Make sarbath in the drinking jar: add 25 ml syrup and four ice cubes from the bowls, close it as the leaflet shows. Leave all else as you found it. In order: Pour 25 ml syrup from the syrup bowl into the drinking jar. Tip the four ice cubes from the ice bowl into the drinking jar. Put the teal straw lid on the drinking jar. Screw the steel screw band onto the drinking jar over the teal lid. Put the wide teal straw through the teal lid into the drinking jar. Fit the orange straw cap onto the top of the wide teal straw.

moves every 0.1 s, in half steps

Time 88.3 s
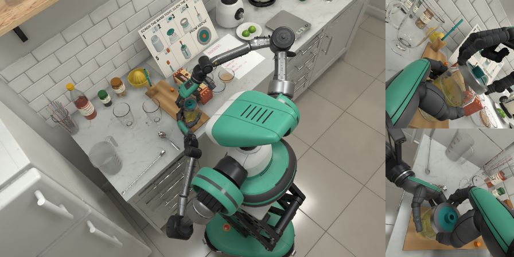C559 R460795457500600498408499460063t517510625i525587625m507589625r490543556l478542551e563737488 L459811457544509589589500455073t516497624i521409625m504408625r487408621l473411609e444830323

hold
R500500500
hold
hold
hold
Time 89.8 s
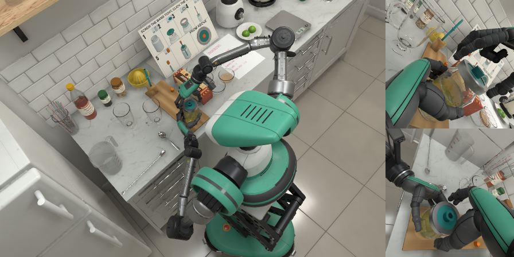C559 R460795457500600498408499460085t516499624i524599625m507598625r490542558l478541553e563737488 L459811456544509589590500455073t515497624i521410625m504409625r487408621l473411609e444830323

Ri500496500m499497500r500499503l500500503
Ri500495500m500496500r500500502l500500502
R501498499500490500500t499501500r500500502
R500500500500464500500m500499500
R500500503500438500500r500500502l500500501
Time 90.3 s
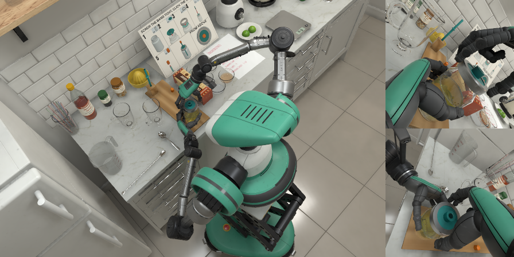C559 R460795457500600498413499450082t515498624i524595625m507595625r490541564l478540558e561739490 L459811456544509589590500455073t515497624i521409625m504408625r487408621l473411609e444830323

R500500503499418501500
R499500501499408501500r500499501
R497500500500404503500
R497500497500402503500l501499501
R499500499499402501500e411506488
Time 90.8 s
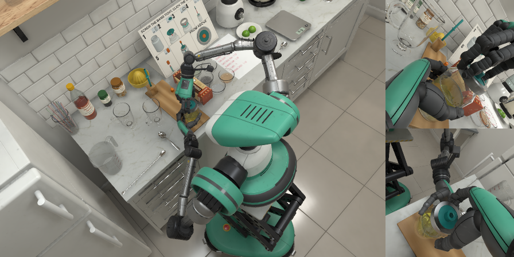C559 R460795458500600498478498403082t515498624i524595625m506595625r490540566l478540559e544746492 L459811456544509589590500456073t515497624i521410625m504408625r487408621l473411609e444830323

R499500499500408500500
R499498499501418501500
R499500499500438500500
R500500500501468499500
hold
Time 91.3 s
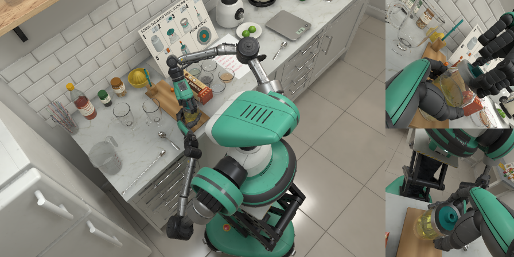C559 R459795458500600497539497408082t515498624i524595625m506595625r490540566l479539560e528747489 L459811456544509589590500455073t515497624i521410625m504408625r487408621l473411609e444830323

hold
hold
R501500499500500500500
Rt500503500i500498500m500498500
Rt500508500i500492500m500493500
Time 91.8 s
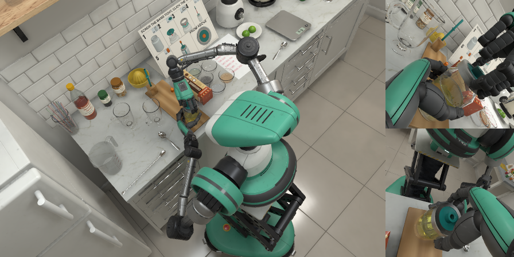C559 R460795458500600497540497408081t515499624i524595625m506595625r490540566l479539560e528747489 L459811456544509589590500455073t515497624i521410625m504408625r487408621l473411609e444830323

Rt500513500i500488500m500488500
Rt500513500i500488500m500488500
Rt500504500i500499500m500499500
Rt501515499i499494500m500494499r500501499l500500499
R499500501t502532496i499486500m500486498r500500497l500500497
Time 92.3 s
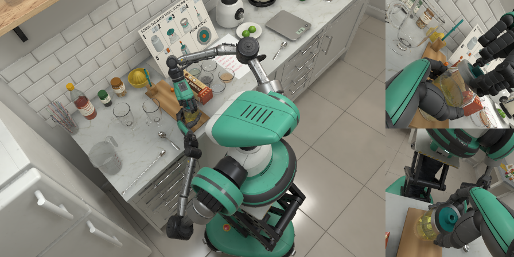C559 R460795457500600497540497408066t515508624i524588625m506590625r490540566l479539559e528747489 L459811456544509589590500455073t515497624i521409625m504408625r487408621l473411609e444830323

Rt503543490i498477498m500478495l501500497
Rt503541491r500500497
Rt503542489i498475497m499475495r500500497l501501497
hold
R500500500500512500500r500500497
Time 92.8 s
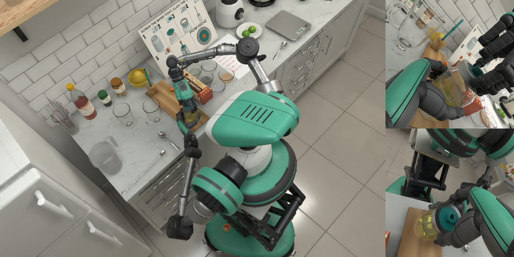C559 R460795458500600497540498408063t515510625i524587625m506589625r490540561l479540555e528747488 L459811456544509589589500455073t515497624i521409625m504408625r487408621l473411609e444830323

R500500500500526500500t504542489r500500497l500500498
R500500500500538500500
R501500501500548500500
R501500501500552500500r500501498l500501498
R500500500499552499500e546492509
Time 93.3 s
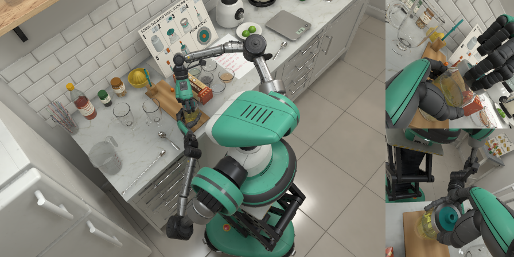C559 R460795457500600498506498400063t515510625i524587625m506589625r491540558l479540552e537747491 L459811456545509589589500455073t515497624i521409625m504408625r487408621l473411609e444830323

R499500501499550499500
R499500501500550500500r499501499l500501499
R501500501500552500500
R501500501500552500500
R500500503500552500500t502542488r500502499
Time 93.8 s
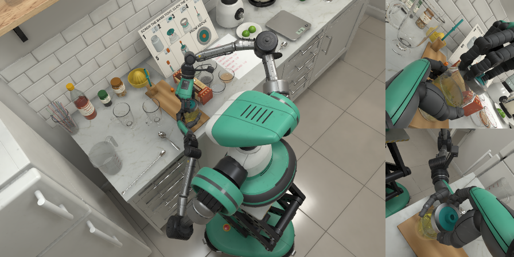C559 R460795457501600498461498408063t514510625i525587625m506589625r490541556l478542551e549745492 L459811457545509589589500455073t516496624i521409625m504408625r487408621l473410609e444830323

R499500501500552500500
R499500501500554500500
R500500503500552500500t506542489m499475495
R499500504500542500500t510543489e529482491
R500498500500490500500 L500500500500500500500
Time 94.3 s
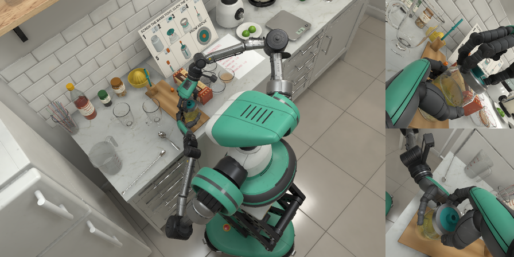C559 R460795457500600497427498432062t506510623i528585625m508590625r490543556l478542551e558742491 L459811457546509589589500454073t516496624i521408625m503408626r487407621l473410609e443830323

Rt517543489i494478497 Lt501461494i500524499m501513498
hold
hold
hold
Rt509532495i496484499m500483498
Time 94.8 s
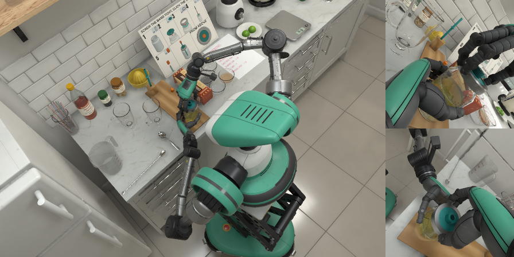C559 R460795457501600497435498424063t512509624i526586625m506589625r490543556l478542551e556743492 L459811457546509588588500453073t516497624i521409626m504409625r488408621l473410609e443829323

Rt503509500i499495500m500495500
Rt500499500i500501500m500501500 Lt501459494i499522499l500501500
Rt500499500i500501500m500501500
R500500500t501499500i500502500m500502500
Rt501498500i500502500m500502500
